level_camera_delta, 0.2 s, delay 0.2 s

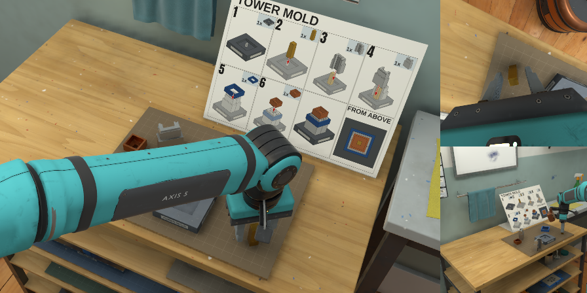R 96 831 499, 0 100 0, -98 0 -21, 48. Camera 1679, 3 76 65, 100 -4 0

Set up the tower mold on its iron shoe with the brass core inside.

R500506500500500500500
